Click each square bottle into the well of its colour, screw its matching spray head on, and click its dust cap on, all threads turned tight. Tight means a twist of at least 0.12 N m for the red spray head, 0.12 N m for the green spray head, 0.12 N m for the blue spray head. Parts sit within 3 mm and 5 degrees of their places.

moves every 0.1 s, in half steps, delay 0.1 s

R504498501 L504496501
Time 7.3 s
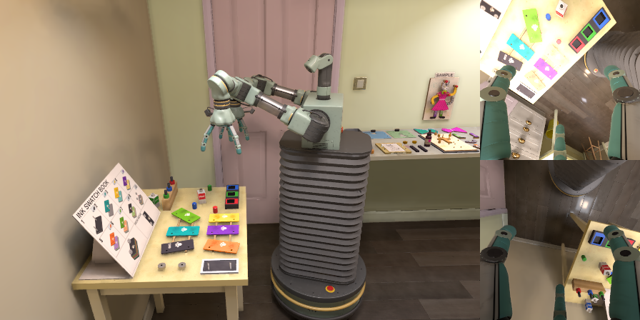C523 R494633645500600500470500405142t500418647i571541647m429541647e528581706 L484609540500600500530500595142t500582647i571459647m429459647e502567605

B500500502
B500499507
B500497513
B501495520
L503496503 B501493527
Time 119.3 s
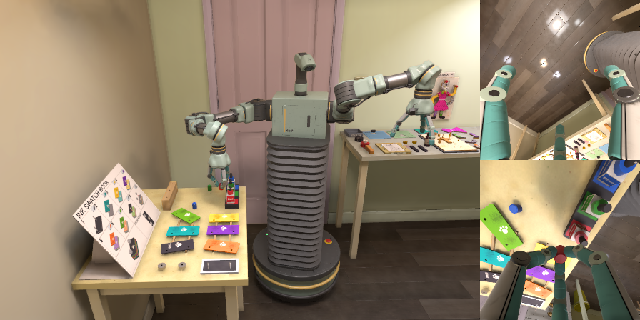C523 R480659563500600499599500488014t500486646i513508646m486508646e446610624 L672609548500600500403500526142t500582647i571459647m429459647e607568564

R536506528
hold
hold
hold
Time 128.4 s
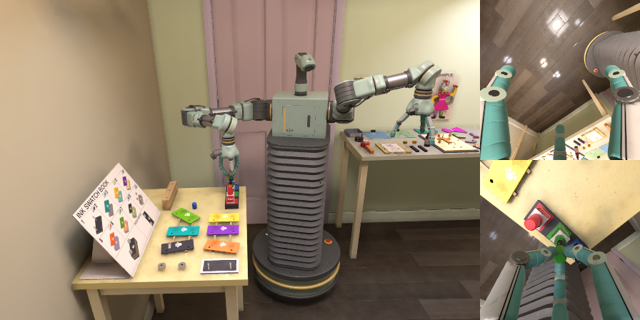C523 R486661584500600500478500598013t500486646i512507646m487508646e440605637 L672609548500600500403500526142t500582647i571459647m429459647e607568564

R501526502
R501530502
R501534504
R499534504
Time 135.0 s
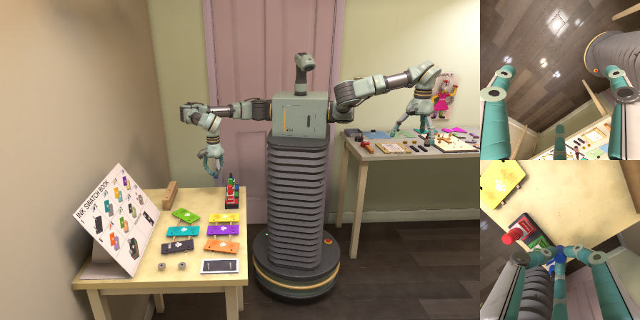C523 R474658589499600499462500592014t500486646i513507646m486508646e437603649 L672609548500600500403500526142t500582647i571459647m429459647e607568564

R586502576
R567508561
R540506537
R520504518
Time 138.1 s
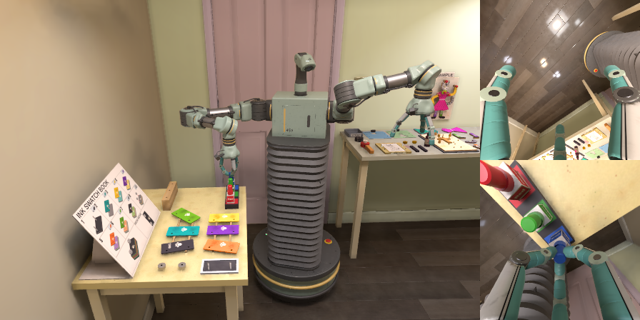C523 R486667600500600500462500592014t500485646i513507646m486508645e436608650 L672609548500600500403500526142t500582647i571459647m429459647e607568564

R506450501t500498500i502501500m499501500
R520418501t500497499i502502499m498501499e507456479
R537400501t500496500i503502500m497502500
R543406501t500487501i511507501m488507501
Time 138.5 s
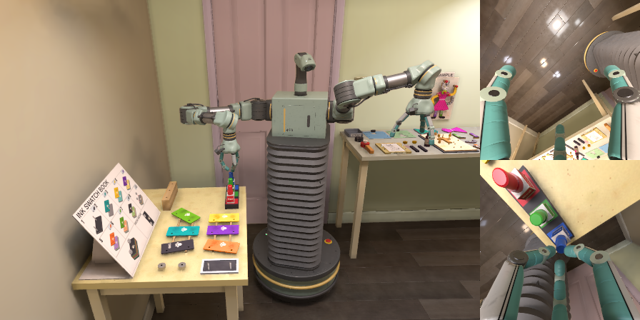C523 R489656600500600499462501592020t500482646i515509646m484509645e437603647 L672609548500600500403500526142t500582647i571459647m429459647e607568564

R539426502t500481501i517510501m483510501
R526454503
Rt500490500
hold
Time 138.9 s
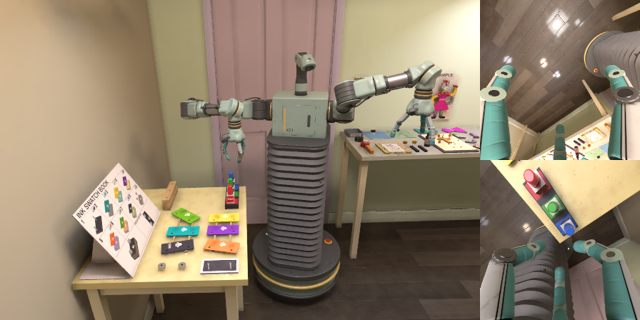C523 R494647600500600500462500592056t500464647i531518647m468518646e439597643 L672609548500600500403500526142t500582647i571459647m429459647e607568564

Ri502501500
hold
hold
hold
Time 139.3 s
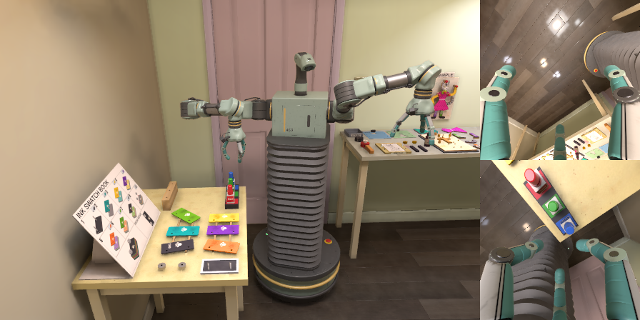C523 R494646600500600500462500592060t500462647i533519647m467519646e439597643 L672609548500600500403500526142t500582647i571459647m429459647e607568564

hold
hold
hold
hold
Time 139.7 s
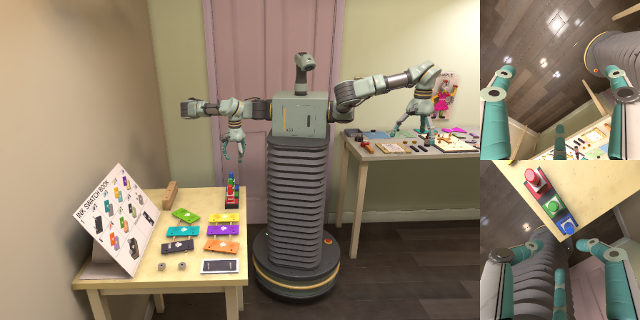C523 R494647600500600500462500592060t500462647i533519647m467519646e439597643 L672609548500600500403500526142t500582647i571459647m429459647e607568564

done
